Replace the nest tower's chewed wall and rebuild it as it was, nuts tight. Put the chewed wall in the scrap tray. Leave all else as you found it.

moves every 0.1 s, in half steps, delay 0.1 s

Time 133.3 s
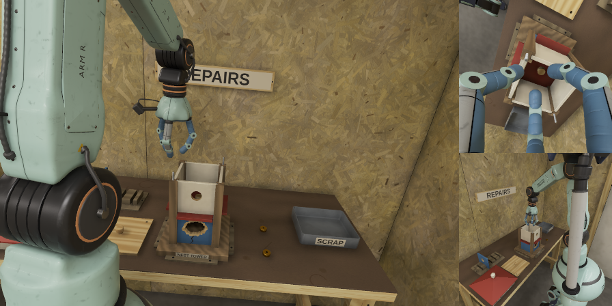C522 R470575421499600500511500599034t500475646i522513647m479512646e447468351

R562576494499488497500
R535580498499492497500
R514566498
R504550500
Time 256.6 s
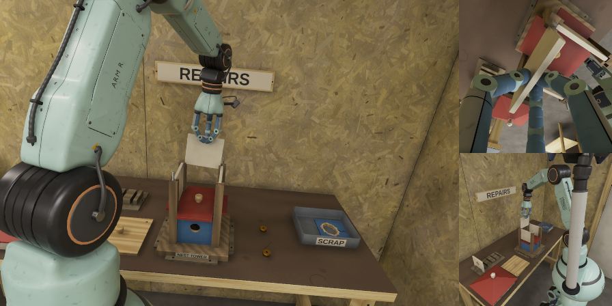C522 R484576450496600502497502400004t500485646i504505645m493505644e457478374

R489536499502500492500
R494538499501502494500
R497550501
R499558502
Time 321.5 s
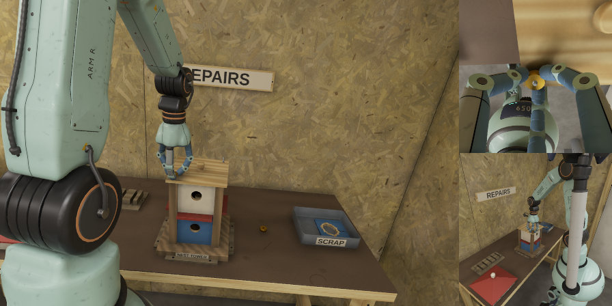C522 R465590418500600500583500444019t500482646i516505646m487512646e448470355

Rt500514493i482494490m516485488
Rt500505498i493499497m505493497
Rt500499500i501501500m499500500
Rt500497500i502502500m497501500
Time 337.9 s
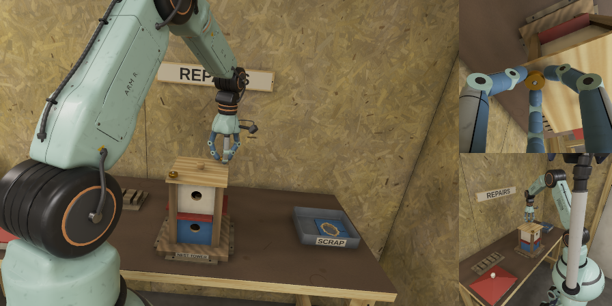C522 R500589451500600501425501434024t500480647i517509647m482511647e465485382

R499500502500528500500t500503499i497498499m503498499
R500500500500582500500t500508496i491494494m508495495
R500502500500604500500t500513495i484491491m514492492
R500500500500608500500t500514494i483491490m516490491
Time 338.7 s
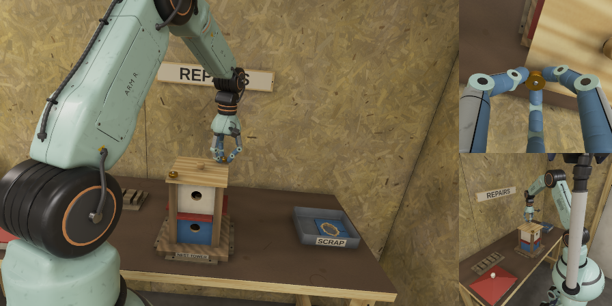C522 R500590451501600500409501542020t500482646i515509646m484510646e465485382

R500500500500608500500
R502500501500608500500
R502500501500608500500
R500500500502610501500
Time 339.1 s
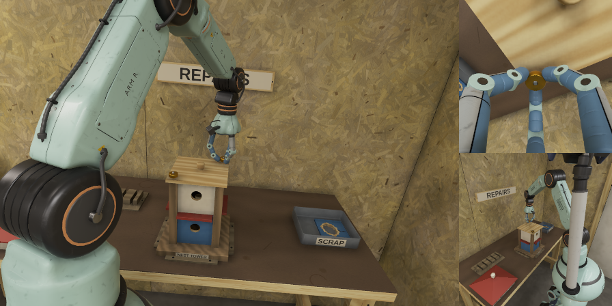C522 R500590451501600500469500595020t500482646i516509646m484509646e465486383

R500500500502608501500
R502500501500608500500
R502500501500608500500
R500500500500608500500
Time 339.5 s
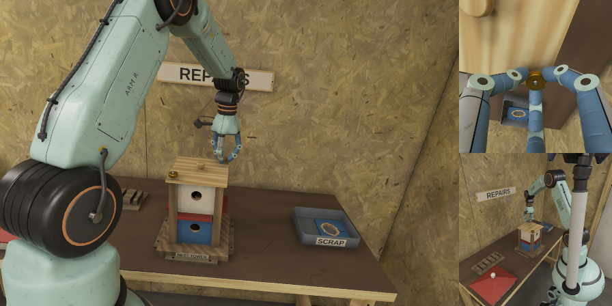C522 R500590451501600499548500587020t500482646i516508646m484509646e465486383

R501500498502608501500
R500500500502610501500
R500500500500610500500
R500500500500608500500
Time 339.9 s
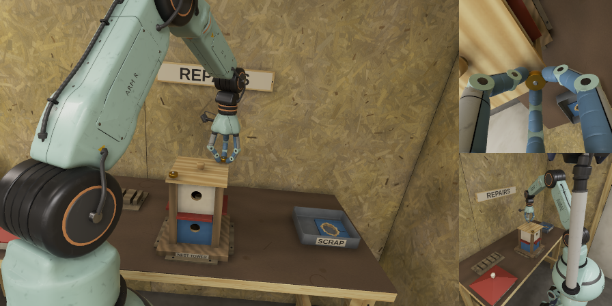C522 R500590451500600500597500524020t500482646i515509646m484509646e465486383

R500500500500610500500
R501500498500608500500
R501500498500606500500
R500500500500606500500
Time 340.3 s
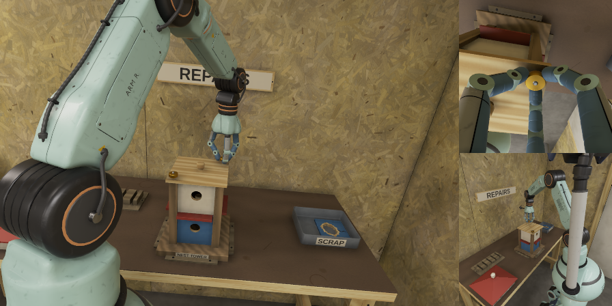C522 R500590451499600500584500445020t500482646i516508646m484509646e465486383

R500500500500610500500
R500500500500608500500
R500500500500608500500
R500500500500600500500
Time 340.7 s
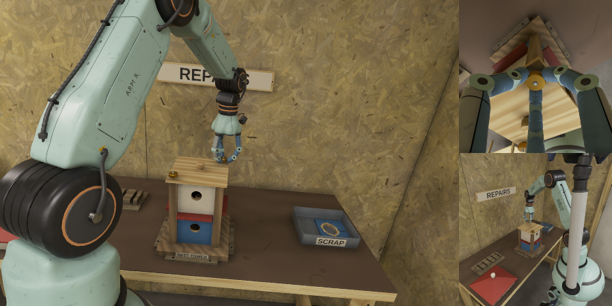C522 R500590451499600500517500401020t500482646i515509646m484509646e465486383

R500500500500564500500
hold
hold
R500500500500500500500
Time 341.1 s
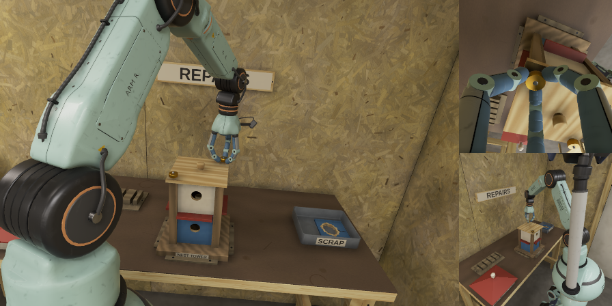C522 R500590451499600500479500402020t500482646i515509646m484509646e465486383

hold
R500500500500502500500t500510495i488492493m511493494
R500500500500512500500t500503499i496497498m504498498
R500500500500512500500t500499500i501501500m499500500
R500500500500470500500t500497500i502502500m497501500
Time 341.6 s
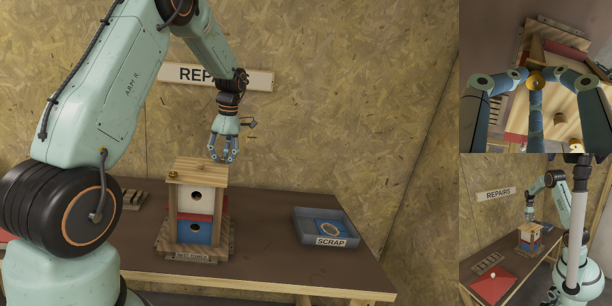C522 R500590451499600500473500404022t500481647i516509647m484510646e465486383

R500500500500424500500t500495500i504503500m496502500
R500500500500402500500
R500500500500396500500
R500500500500396500500
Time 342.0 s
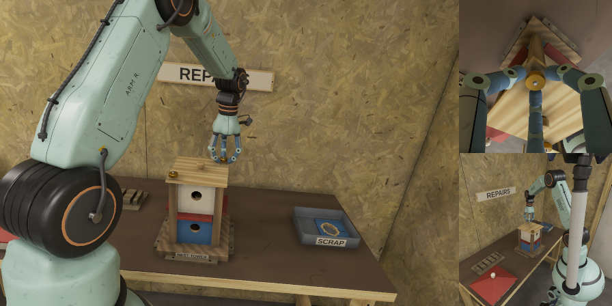C522 R500590451499600500529500404031t500476647i520512647m480512646e465486383

R500500500500396500500m499500500
R500500500501398498500i501500500
R500500500501398498500
R500500500500396500500
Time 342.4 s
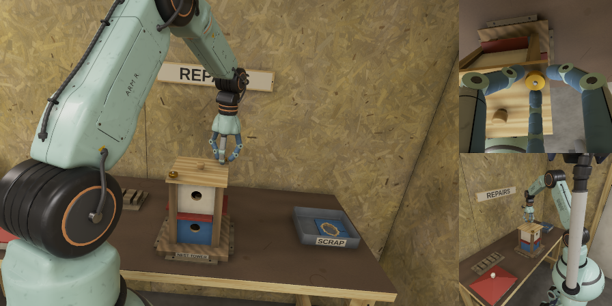C522 R500590451500600500588500453032t500476647i521512647m479512647e465486383

R500500500500396500500
R500500500498398499500
R500500500498396499500
R500500500500398500500
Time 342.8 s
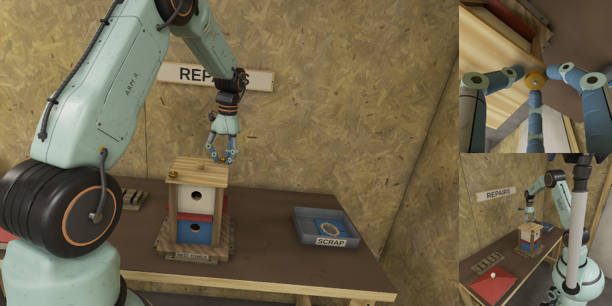C522 R500590451500600499596500530032t500476647i521512647m479512647e465486383

R500500500500396500500
R500500500500398500500
R500500500500398500500
R500500500498398499500
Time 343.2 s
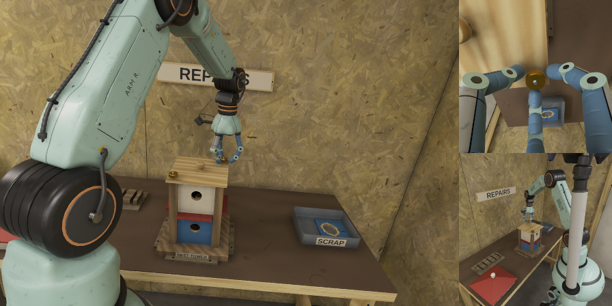C522 R500590451500600500546500589032t500476647i521512647m479512647e465486383

R500500500498398499500
R500500500500396500500
R500500500500396500500
R500500500500398500500
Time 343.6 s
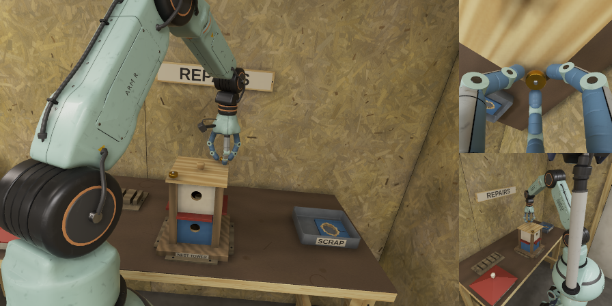C522 R500590451500600500469500595032t500476647i521512647m479512647e465486383

R500500500498398499500
R500500500498396499500
R499500502500398500500
R500500500500396500500
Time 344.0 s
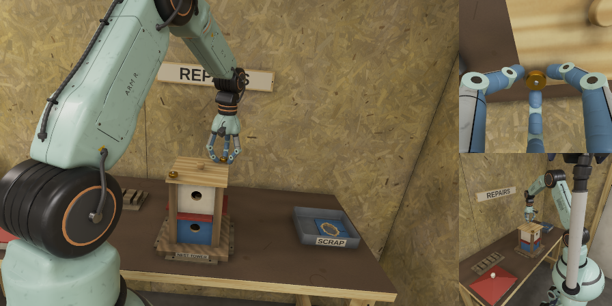C522 R500590451500600500411500546032t500476647i521512647m479512647e465486383

R500500500500396500500
R500500500500398500500
R500500500500404500500
R500500500500440500500
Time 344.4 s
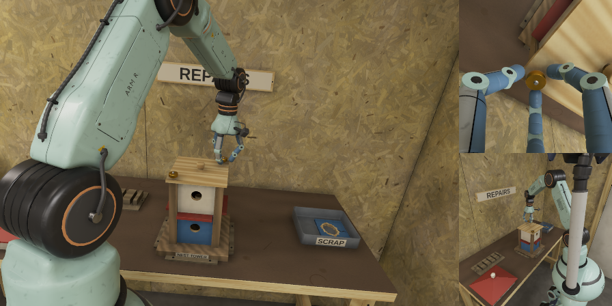C522 R500590451500600500405500470032t500476647i521512647m479512647e465486383

hold
hold
R500500500500500500500
hold
R500500500500496500500t500505500i495498500m504498500
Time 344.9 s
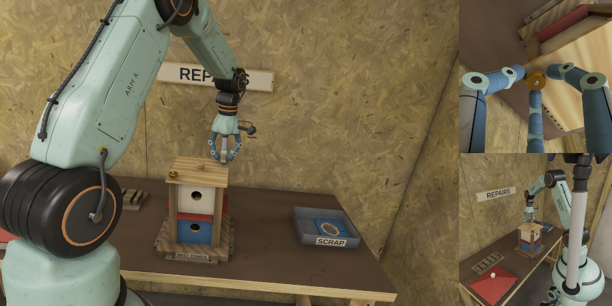C522 R500590451500600500411500454032t500476647i521512647m479512647e465486383

R498500499500474500500
R498500499500452500500t500505500i495498500m504498500
R500498500500452500500t500505500i495497500m504498500
R500498500500474500500t500501500i500499500m504498500
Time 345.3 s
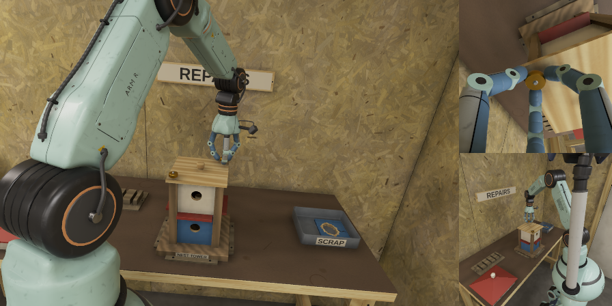C522 R500590451500600500425500434024t500480647i517511647m482510647e465486383

R500500500500530500500t500502499i498498499m502499499
R500500500500582500500t500507496i492494495m508496496
R500500500500604500500t500513494i485491492m513492493
R500500500500608500500t500515493i482491490m515489491
